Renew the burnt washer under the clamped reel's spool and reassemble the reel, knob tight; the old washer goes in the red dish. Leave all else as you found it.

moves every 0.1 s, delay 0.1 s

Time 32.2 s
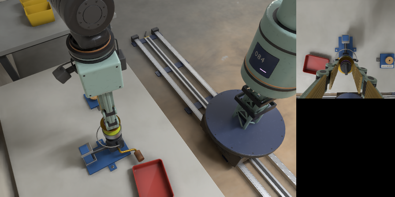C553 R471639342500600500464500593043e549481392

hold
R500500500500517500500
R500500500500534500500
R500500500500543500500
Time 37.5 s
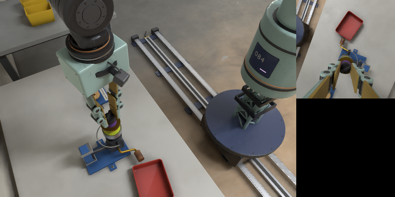C553 R471639342500600500438500421030e548481392

R500499500500459500500
R500499500500458501500
R500499500500458500500
R500499500500458500500
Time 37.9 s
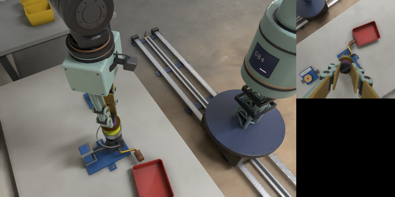C553 R471639342500600500494500400030e548481392

R500499500500458500500
R500499500500458500500
R500498500500458500500
R500498500499458500500
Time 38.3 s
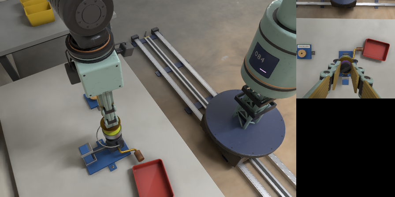C553 R471639342500600500545500411030e548481392

R500498500499458500500
R500498500500459500500
R500498499500458500500
R500498499500458500500
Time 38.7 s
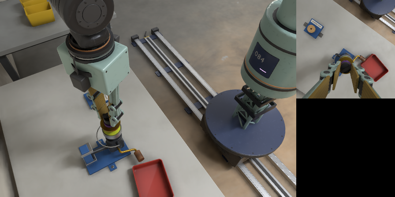C553 R471639343500600500588500452030e549481392

R500498500500458500500
R500498500500458500500
R500498500499458500500
R500498499500459500500
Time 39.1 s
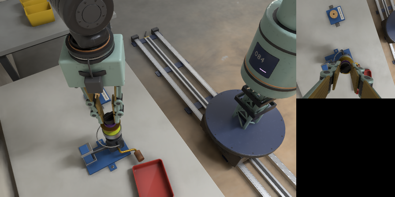C553 R471639343500600500598500518030e549481392

R500498499500458500500
R500498499500458500500
R500498500499458500500
R500497500500458500500
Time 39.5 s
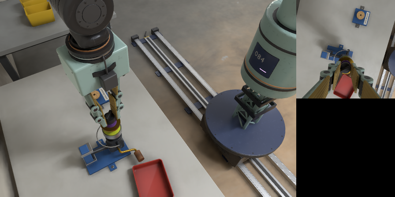C553 R471639343500600500576500565030e548481392

R501497500500458500500
R501497499500458500500
R501497500500459500500
R501497500500459500500
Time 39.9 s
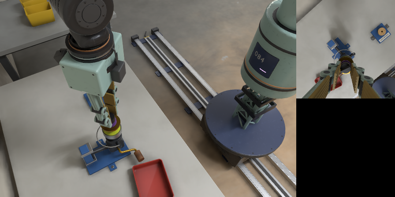C553 R471639342500600500518500598030e549481392

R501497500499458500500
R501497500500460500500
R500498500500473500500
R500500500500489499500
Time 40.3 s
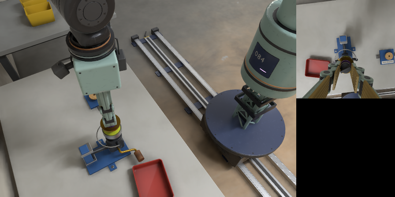C553 R471638342499600500469500595030e549480392

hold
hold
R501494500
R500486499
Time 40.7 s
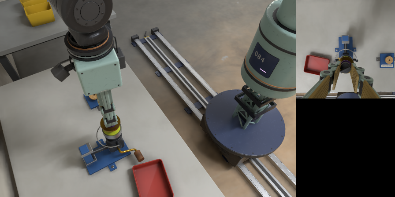C553 R471638342500600500465500594030e549480393

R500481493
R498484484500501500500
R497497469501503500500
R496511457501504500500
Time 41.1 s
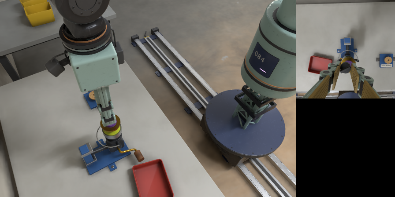C553 R470632338500600500466500594032e551479392

R495526453500504500500
R495534456499504501500
R496541462498505501500
R497546466498505501500
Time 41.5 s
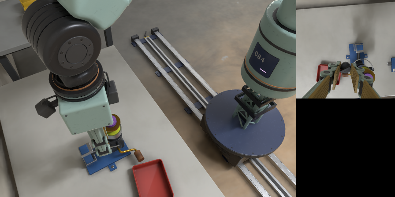C553 R468644318501600502473499596030e545494377

R497551472498505501500
R497553477498505501500
R498555483498505502500
R499555488498505502500
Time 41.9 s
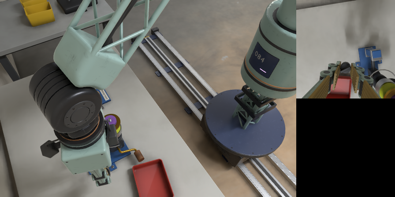C553 R467665308502600501480499598030e538509367

R500551493498504501500
R500544497498503501500
R500534499
R500523500
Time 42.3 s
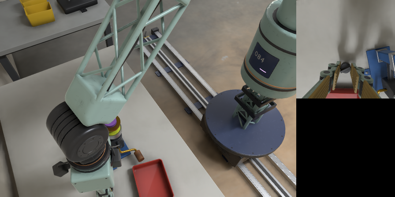C553 R467684306501600500484500599030e534520362

R500513500
R500507500500500500523
hold
hold
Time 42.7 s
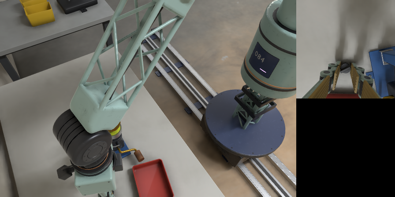C553 R467687306500600500484500599031e533522361

R500501501
hold
hold
hold
hold
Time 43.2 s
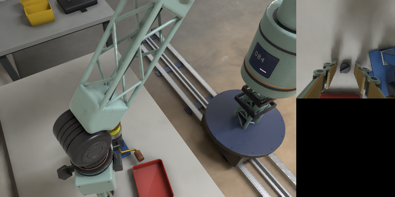C553 R467688306501600500484500599054e533522361

R500493500
R500485500501500501500
R500472501503500506500
R500464501506500512500
R501459503508500516500
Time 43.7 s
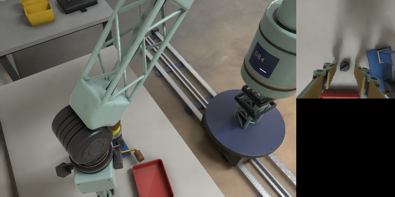C553 R467680307496600502484497599054e539514362

R500460505509500518503
R500462508508500518503
R500463509506500519503
R501463511504500519500
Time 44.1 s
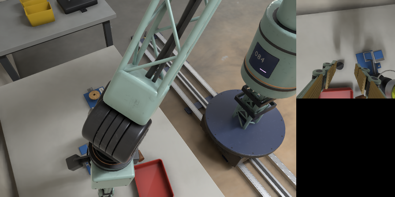C553 R467666309475596510486486598057e549503360

R502465513502499518500
R502466516500498517500
R503468518499498516500
R503470520497498513500
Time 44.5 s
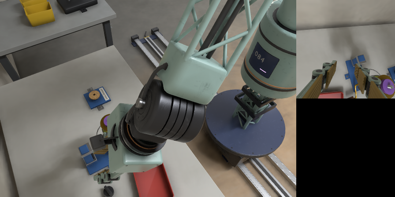C553 R467651315452587511489481598057e561490363

R503472522495498511500
R503473527493498508500
R504476530492498506500
R505478535492499504500
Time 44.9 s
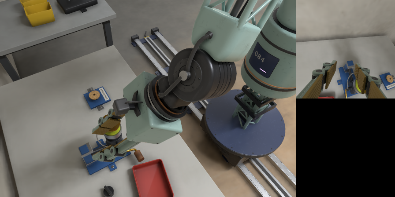C553 R469639324438578502488487598057e569478373

R506483539492500502500
R506489537493500501500
R504498527496501499500
R502504515
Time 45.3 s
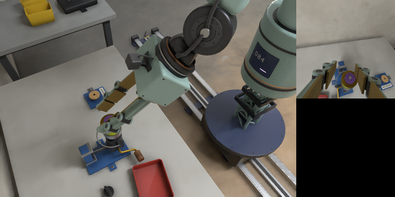C553 R471632340434575491487500599057e572467389

R500504505
hold
R500500500
hold
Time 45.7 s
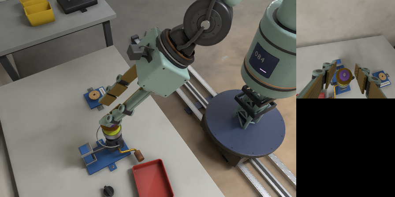C553 R472633342435576492487500599057e572467389

R500503500500500500500
R499509500
R499515500
R500519500
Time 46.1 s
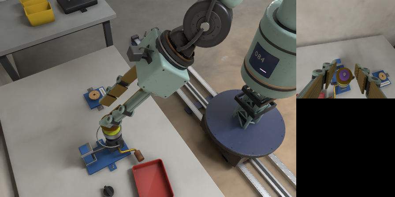C553 R472635342435576492488500599057e570469388

R500519500
R500513500
R500506500
hold
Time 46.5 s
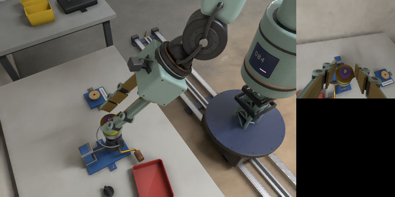C553 R471641342435576492488500599057e567472385

R500501500
R500501500500500500460
R500500500500500500460
R500500500500500500460
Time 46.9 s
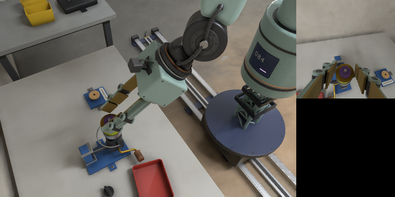C553 R472642342435576492488500599057e566472385

hold
R500500500500500500460
R500500500500500500490
R500499500500500500490
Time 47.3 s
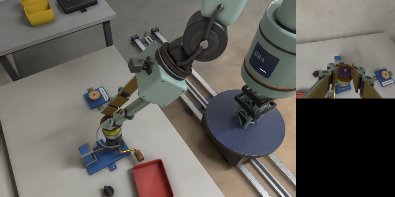C553 R472642343435576492488500599034e566472385

R500494500500500500490
R500486500
R500481500
R500481500
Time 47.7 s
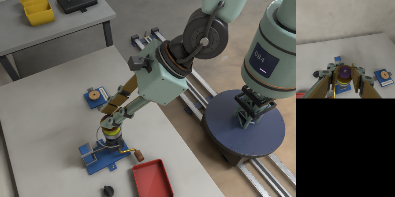C553 R472638342435575492487500599034e569469387

R500487500
R500494500
hold
hold
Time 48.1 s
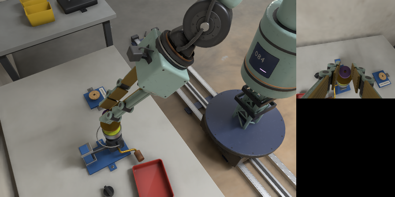C553 R472634342435576492487500599034e571467389

R500495503
R501491509
R502494522500501499500
R503503534500502499500
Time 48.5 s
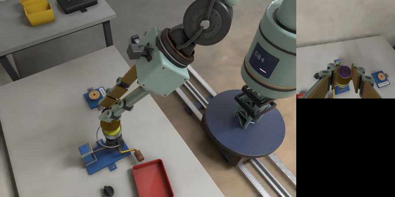C553 R472631345435575492488500599034e572465392

R502519542500503500500
R503531544500504500500
R503542539500504500500
R503547533501504500500
